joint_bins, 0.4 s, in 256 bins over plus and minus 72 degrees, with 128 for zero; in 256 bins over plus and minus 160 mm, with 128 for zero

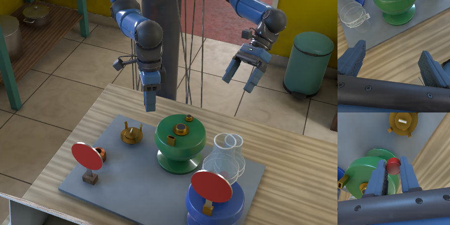R joints 0 12 102 -2 -105 -85, 534 -220 167, 17 -4 -99, -98 9 -17, 25. L joints -2 0 107 39 -78 103, 524 64 185, 40 -63 -66, -91 -27 -30, 94. Torso joints 833. Base. Camera 1480 -463 1040, -70 22 -68, 28 96 3

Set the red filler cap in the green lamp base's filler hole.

118 135 124 131 127 54 41 128 128 128 128 128 128 255 128 128 128 128
